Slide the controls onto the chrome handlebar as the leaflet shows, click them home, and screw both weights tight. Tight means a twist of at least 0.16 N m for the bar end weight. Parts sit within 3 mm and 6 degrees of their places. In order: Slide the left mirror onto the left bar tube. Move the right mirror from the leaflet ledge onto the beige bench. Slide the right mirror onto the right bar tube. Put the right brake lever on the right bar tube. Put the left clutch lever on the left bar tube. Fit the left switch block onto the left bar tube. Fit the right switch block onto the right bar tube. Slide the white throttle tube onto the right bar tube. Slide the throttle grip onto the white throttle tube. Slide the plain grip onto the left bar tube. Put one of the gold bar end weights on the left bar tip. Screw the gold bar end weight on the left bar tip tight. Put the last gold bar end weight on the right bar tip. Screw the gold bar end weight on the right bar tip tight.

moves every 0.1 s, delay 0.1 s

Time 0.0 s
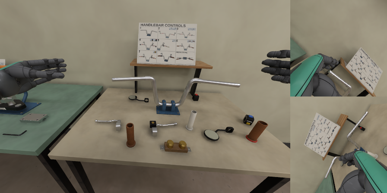C529 R569498298414497551546536581096t515488623i521606624m504606625r487607622l472604602e620573243 L438519330586502552551512415096t515512623i521394624m504394625r487393622l472396602e417595242 E492518

hold
Lm500502500
Li498500500m500519499r500511501l500502501
Li496500500m500544485r500542494l502524507
Li495500500m502555462r502563467l506554496
Lm502540457r503550448l507560468
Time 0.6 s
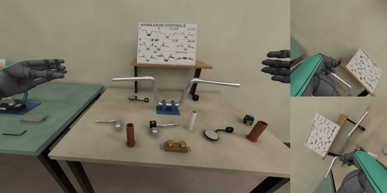C529 R569498298414497551546536581096t515488623i521606624m504606625r487607622l472604602e620573243 L438519330586502552551512415080t515512623i517394624m504440608r488438613l474424609e417595241 E492518

Li498500500m502517470l505538455
Ll501511465
Lm500501494l500500486
Lm500500495r500500498l500498495
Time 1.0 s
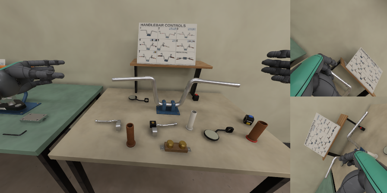C529 R569498298414497551546536581096t515488623i521606624m504606625r487607622l472604602e620573243 L438519330586502552551511415072t515512623i515395624m506457579r490461571l478462564e417595242 E492518

R504500502498500503500 Lr500499496l501499497
R511501506496501507500 Lr500499496
R516503508493502512500 Lr500500498l500500499
R517505508490503517500 Lr500500499
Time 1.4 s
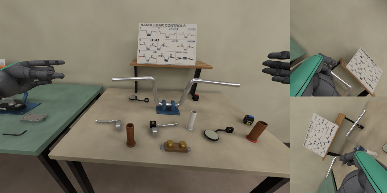C529 R572498300414494551544542579096t515488623i521606624m504606625r487607622l472604602e619574243 L438519330586502552551512415072t515512623i515394624m506457574r490460567l479461560e417595242 E492518

R517508507488504521500
R517509507487505522500
R516510507486505523500
R515510507486505523500
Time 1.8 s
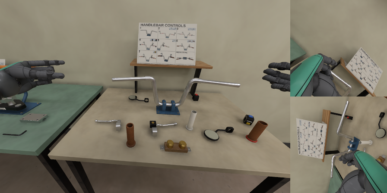C529 R580501303422479558533566568096t515488623i521606624m504606625r487607622l472604602e617578242 L438519330586502552551511415072t515512623i515394624m506457574r490460566l479461560e417595241 E492518

R514511506486506523500
R513511505486506522500
R511512505487506522500
R510512504487506522500
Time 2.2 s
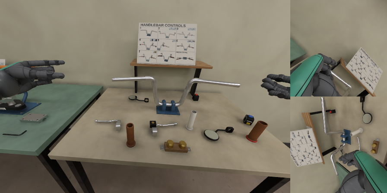C529 R586505306436468569512585551096t515488623i521606624m504606625r487607622l472604602e615581240 L438519330586502552551512415072t515512623i515394624m506457574r490460566l479461560e417595241 E492518

R509512504486506522500
R509511503486506522500
R507512502486507522500
R506512502486507522500
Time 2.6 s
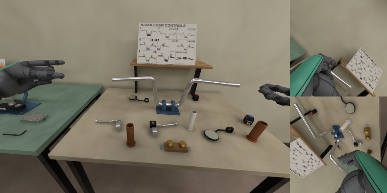C529 R590510308454464581487593534096t515488623i521606624m504606625r487607622l472604602e613584239 L438519330586502552551512415072t515512623i515394624m506457574r490460566l479461560e417595241 E492518

R505512501487507522500
R505512501487507522500
R504512501486507522500
R504512501486508522500
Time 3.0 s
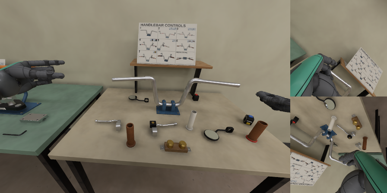C529 R593516309473469591460590519096t515488623i521606624m504606625r487607622l472604602e612586237 L438519330586502552551512415072t515512623i515394624m506457574r490460566l479461560e417595241 E492518

R503512501486508522500
R503512500487508522500
R502512500487508522500
R502512501486508521500
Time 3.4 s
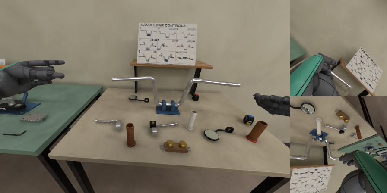C529 R595522310494484599432573508096t515488623i521606624m504606625r487607622l472604602e610587235 L438519330586502552551512415072t515512623i515394624m506457574r490460566l479461560e417595241 E492518

R501512501486508521500
R501512501487509522500
R501513500487509522500
R501513500486509521500
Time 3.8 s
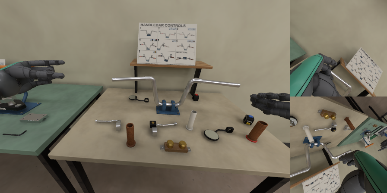C529 R597528310508504600413550505096t515488623i521606624m504606625r487607622l472604602e610588234 L438519330586502552551512415072t515512623i515394624m506457574r490460566l479461560e417595241 E492518

R500513501486509521500
R500513501487509522500
R500514501487509522500
R499514501487510521500
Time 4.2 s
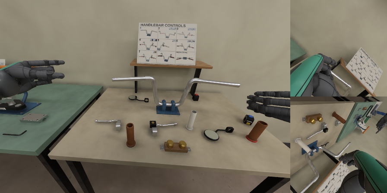C529 R597534310516524596404526509096t515488623i521606624m504606625r487607622l472604602e610589233 L438519330586502552551512415072t515512623i515394624m506457574r490460566l479461560e417595241 E492518

R499514501487510521500
R499514501487510521500
R499515502487510522500
R499515502487510521500
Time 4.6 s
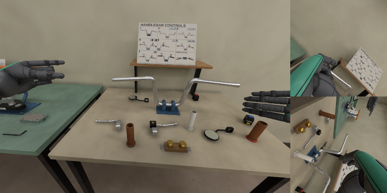C529 R597541311518546587402499521096t515488623i521606624m504606625r487607622l472604602e608590231 L438519330586502552551512415072t515512623i515394624m506457574r490460566l479461560e417595241 E492518

R499516502487510521500
R499516502487510521500
R499516502487510521500
R499515503488511521500
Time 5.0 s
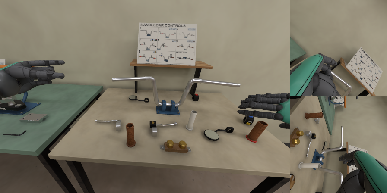C529 R596548311512566574410475537096t515488623i521606624m504606625r487607622l472604602e606592229 L438519330586502552551512415072t515512623i515394624m506457574r490460566l479461560e417595241 E492518

R499516503488511521500
R500516503487511521500
R501515504487511521500e492506500
R502515505488511521500
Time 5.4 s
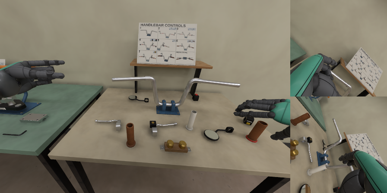C529 R595555312500581559428459556096t515488623i521606624m504606625r487607622l472604602e603594227 L438519330586502552551512415072t515512623i515394624m506457574r490460566l479461560e417595241 E492518

R504514506488511520500
R505512506488511519500
R506509506490510516500
R507506505492508512500
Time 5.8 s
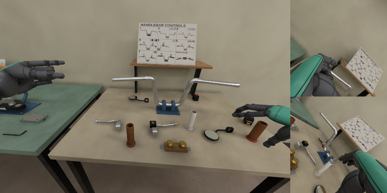C529 R596561314484587546451453573096t515488623i521606624m504606625r487607622l472604602e601596227 L438519330586502552551511415072t515512623i515394624m506457574r490460566l479461560e417595241 E492518

R505503504495505508500
hold
R500500500
hold
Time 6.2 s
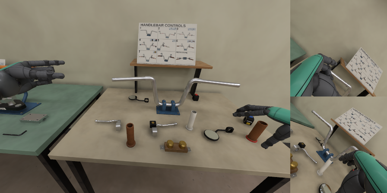C529 R598563315478588542460453579096t515488623i521606624m504606625r487607622l472604602e601596228 L438519330586502552551511415072t515512623i515394624m506457574r490460566l479461560e417595241 E492518

hold
B501497499
B503490498
B505481495
B508471492
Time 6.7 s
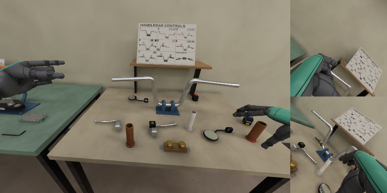C528 R598562315479588542460453579096t515488623i521606624m504606625r487607622l472604602e602596228 L438519330586501552551511415072t515512623i515394624m506457574r490460566l479461560e418595242 E492518

B511461490
B513453488
B515446486
B517440484
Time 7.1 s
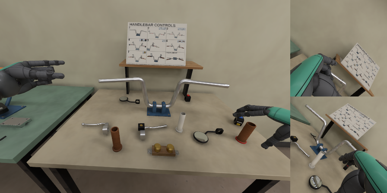C529 R598563315479588542460453579096t515488623i521606624m504606625r487607622l472604602e601596228 L438519330586502552551511415072t515512623i515394624m506457574r490460566l479461560e417595242 E492518

B518435483
B518432482
B519430482
B519430482
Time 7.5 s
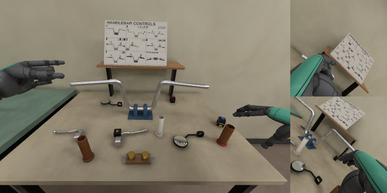C529 R598563315479588542460453579096t515488623i521606624m504606625r487607622l472604602e604596229 L438519330586502552551511415072t515512623i515394624m506457574r490460566l479461560e420595243 E492518

B518432482
B517435483
B516440485
B515446486
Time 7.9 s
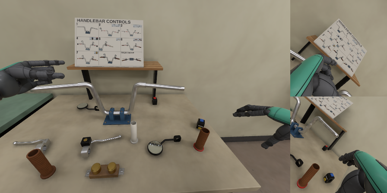C529 R598563315478588542460453579096t515488623i521606624m504606625r487607622l472604602e603596228 L438519330586502552551512415072t515512623i515394624m506457574r490460566l479461560e419595243 E492518

B513454488
B511462490
B508472493
B505481495
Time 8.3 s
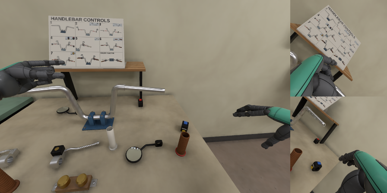C529 R598563315478588542460453579096t515488623i521606624m504606625r487607622l472604602e600596228 L438519330586502552551512415072t515512623i515394624m506457574r490460566l479461560e416595241 E492518

hold
hold
hold
hold
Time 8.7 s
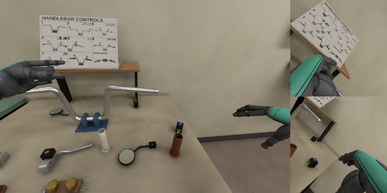C529 R598563315478588542460453579096t515488623i521606624m504606625r487607622l472604602e600596228 L438519330586502552551512415072t515512623i515394624m506457574r490460566l479461560e416595241 E492518

hold
hold
hold
hold
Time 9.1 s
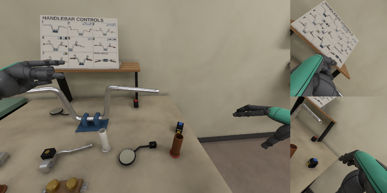C529 R598563315479588542460453579096t515488623i521606624m504606625r487607622l472604602e600596228 L438519330586502552551512415072t515512623i515394624m506457574r490460566l479461560e416595241 E492518

E501501
E517512
E544533
E571553
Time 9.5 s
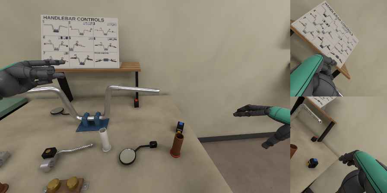C529 R599563314479588542461453579096t515488623i521606624m504606625r487607622l472604602e601596227 L440519331586502551550512414072t515512623i515394624m506457574r490460566l479461560e417595242 E493518

E583563
E571554
hold
hold
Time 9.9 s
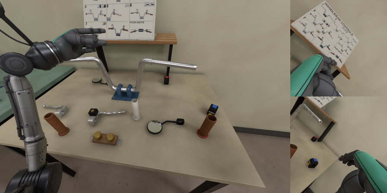C542 R621558286492588546485453587096t515488623i521606624m504606625r487607622l472604602e598591202 L473514348597502524524512404072t515512623i515394624m506457574r490460566l479461560e426590269 E510531

hold
hold
hold
hold
hold
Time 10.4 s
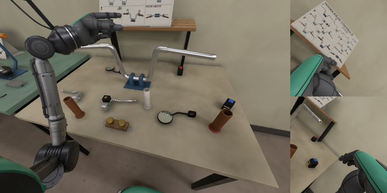C545 R625556278495588547491453588096t515488623i521606624m504606625r487607622l472604602e596590196 L482513350599502517517512402072t515512623i515394624m506457574r490460566l479461560e430589275 E514534

L505505500503503503500t500495501i500504501
L511512500507506507500t500490502i500510502
L518518498511510511500t500489501i500511501
L524522494514512513500t500487500i500513500
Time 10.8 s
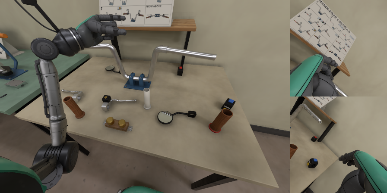C545 R625556278495588547492453588096t515488623i521606624m504606625r487607622l472604602e596590196 L485516350599507512510519402061t515505625i515402626m506457574r490460566l479461560e429589275 E514534

L528525492515513514500t500490500i500511500
L530527490516513515500t500490500i500505500
L530526489516513515500t500495500i500505500
L530525489516514516500i500504500
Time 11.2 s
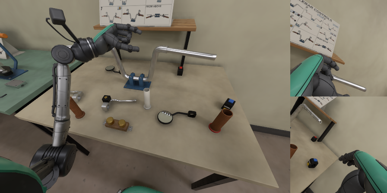C545 R625556278495588547492453588096t515488623i521606624m504606625r487607622l472604602e596590196 L497528346596527497487539409042t515492625i516414625m506457574r490460566l479461560e427589274 E514534

L529524489516514516500t501484499i501519499m500500498r500500498l500500498
L527523488516514516500t500498500i500503500m500499500r499500500l501500500
L526521488516514515500t499502500i499496500m500500501r500500501
L525519489516513516500m500500501r500500501l500500501
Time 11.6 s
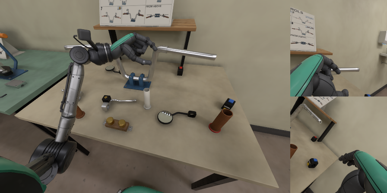C545 R625556278495588547492453588096t515488623i521606624m504606625r487607622l472604602e596590196 L508538341586549488459552425029t516484625i516424625m506456574r490460566l479461559e427587276 E514534

L525518488516513516500t500504500
L524518488516513516500
L524517488516514516500
L525517488516513516500
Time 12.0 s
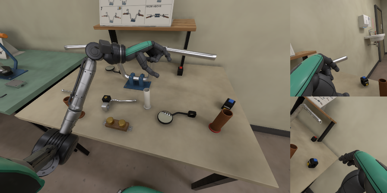C545 R625556278495588547492453588096t515488623i521606624m504606625r487607622l472604602e596590196 L518547336570570486435555447038t515490625i515417625m506456574r490460566l478461560e428583282 E514534

L526517487515513516500
L527517486515513516500
L528516486516514516500
L529517485516514516500
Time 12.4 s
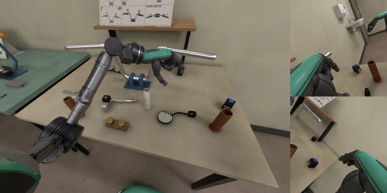C545 R625556278495588547492453588096t515488623i521606624m504606625r487607622l472604602e596590196 L528555331549587492415546474038t515490625i515417625m506456574r490460566l478461560e432578289 E514534

L531519485515513516500
L533521485515513515500
L534524485515513515500
L533528486515513516500
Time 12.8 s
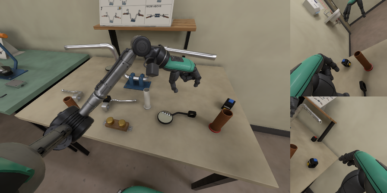C545 R625556278495588547492453588096t515488623i521606624m504606625r487607622l472604602e596590196 L541564325528596504404528500038t515490625i515417625m506456574r490460566l478461560e441572295 E514534

L530534490515513515500
L526538494514512513500
L518537499510509510500
L511530502507506507500
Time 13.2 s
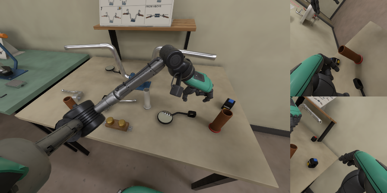C545 R625556278495588547492453588096t515488623i521606624m504606625r487607622l472604602e596590196 L552579322510597521402505521038t515490625i515417625m506456574r490460566l478461560e451569298 E514534

L504517502504504503500
L501506500
hold
hold
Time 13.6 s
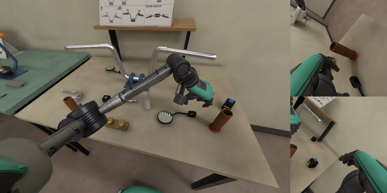C545 R625556278495588547491453588096t515488623i521606624m504606625r487607622l472604602e596590196 L553585323507597525403500526038t515490625i515417625m506456574r490460566l478461560e454569298 E514534

hold
hold
L502512501
L504525503500499500500
L505535504
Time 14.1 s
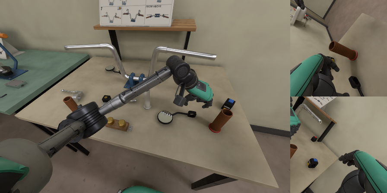C545 R625556278495588547492453588096t515488623i521606624m504606625r487607622l472604602e596590196 L554588323507597525403500525038t515490625i515417625m506456574r490460566l478461560e453570298 E514534

L505536504
L505532503500500500500
L504524503
L502513501
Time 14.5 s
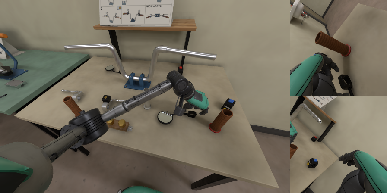C545 R625556278495588547492453588096t515488623i521606624m504606625r487607622l472604602e596590196 L556602325506597525403500525038t515490625i515417625m506456574r490460566l478461560e454574294 E514534

L500505500
hold
hold
Lt500497500i500503500
Lt500494500i500505500
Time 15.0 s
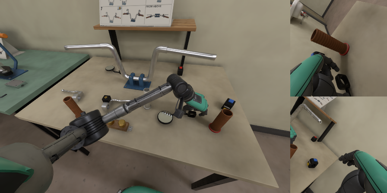C545 R625556278495588547491453588096t515488623i521606624m504606625r487607622l472604602e596590196 L556604325506597525403500525038t515490625i515417625m506456574r490460566l478461560e454575294 E514534

hold
Lt500496500i500505500
Lt500496500i500505500
Lt500496500i500505500
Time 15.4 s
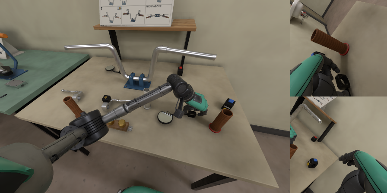C545 R625556278495588547492453588096t515488623i521606624m504606625r487607622l472604602e596590196 L556604325506597525403500525030t515484625i515423626m506456574r490460566l478461560e454575294 E514534

Lt500496500i500506500
Lt500496500i500506500
Lt500495500i500506500
Lt500495500i500501500
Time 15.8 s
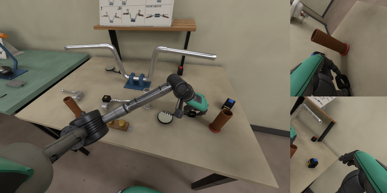C545 R625556278495588547492453588096t515488623i521606624m504606625r487607622l472604602e596590196 L556604325506597525403500525022t515480625i515429626m506457574r490460566l478461560e454575294 E514534

Lt500498500
Lt501488498i502514497m500500499r500500498l500500499
Lt502476493i504526492m500500497r500500497l501500497
Lt503467488i505534486r500500497
Lm500500497r500500497l501499497
Lt502468488i504533486m500500497r500500497
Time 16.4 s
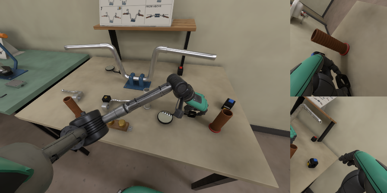C545 R625556278495588547492453588096t515488623i521606624m504606625r487607622l472604602e596590196 L556604325506597525403500525018t516477624i517432626m506457571r490460563l479461557e454575294 E514534

Lm500500497r500500497l500500498
Lm500500497r500500497l500500498
hold
Lt503467489m500500497r500499497l500499498
hold
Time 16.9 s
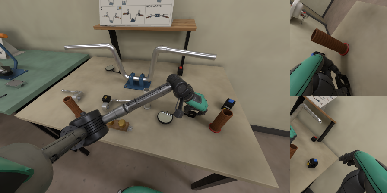C545 R625556278495588547492453588096t515488623i521606624m504606625r487607622l472604602e596590196 L556604325506597525403500525018t515477624i515432625m506456567r490460560l479460554e454575294 E514534

L500499500m500500497l500499498
Lm500499498r500499499
hold
hold
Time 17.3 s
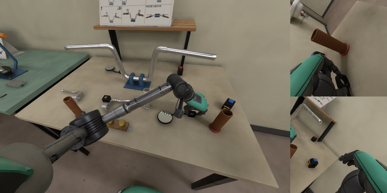C545 R625556278495588547492453588096t515488623i521606624m504606625r487607622l472604602e596590196 L556604325506597525403500525019t515477624i515432625m506456564r490459557l478459552e454575294 E514534

L499484499m500499499r499499499l500499499
L495469499
L483456500500499500500
L469453499499497500500
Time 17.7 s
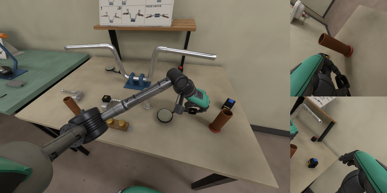C545 R625556278495588547492453588096t515488623i521606624m504606625r487607622l472604602e596590196 L555596325507597525403500525019t516478624i515432625m506455563r490458556l478458551e454573295 E514534

L458457497497492499500
L453465496495487499500
L456475497492482498500
L463482498489478498500
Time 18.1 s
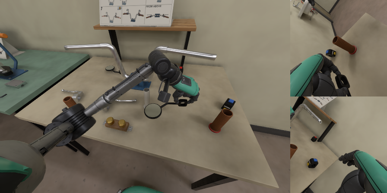C545 R625556278495588547491453588096t515488623i521606624m504606625r487607622l472604602e596590196 L538580324506597522401504511019t516478624i515432625m506455563r490458556l478458551e443571297 E514534

L467487500488475497500
L469489502488475497500
L469491503488475496500
L469492504488476495500
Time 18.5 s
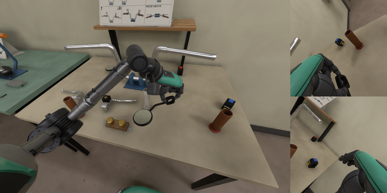C545 R625556278495588547492453588096t515488623i521606624m504606625r487607622l472604602e596590196 L525574323507599508403508476019t516478624i515432625m506455563r490458556l478458551e431572293 E514534

L469492505488476495500
L469492506488476495500
L470493506488476494500
L470494507488477494500e482505485
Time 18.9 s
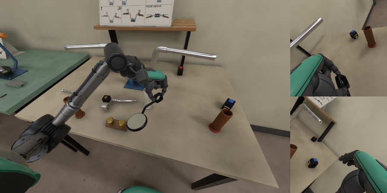C545 R625556278495588547492453588096t515488623i521606624m504606625r487607622l472604602e596590196 L512571325515599495418509443019t515478624i515432625m506455563r490458556l478458551e422574288 E514534

L469494508488477493500e483505485
L468494509488477493500
L468494510489477492500
L468494511489477492500
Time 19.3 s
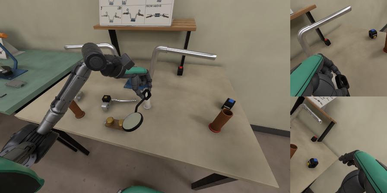C545 R625556278495588547492453588096t515488623i521606624m504606625r487607622l472604602e596590196 L500569328529595486442506419019t514478624i515432625m506455563r490458556l478458551e414575282 E514534

L468494511489477492500
L467494511489477491500
L466495512489477491500t506466488i505531488r500499500
L466496513489477490500
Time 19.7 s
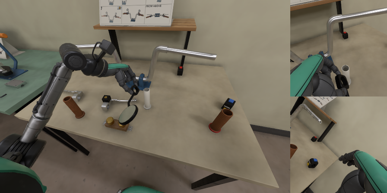C545 R625556278495588547491453588096t515488623i521606624m504606625r487607622l472604602e596590196 L487566333547587485472498404019t513478624i515432625m506455563r490458556l478458551e407576274 E514534

L465495513489477490500
L467495512490479490500
L478497508493486494500
Lt508466488i503532487
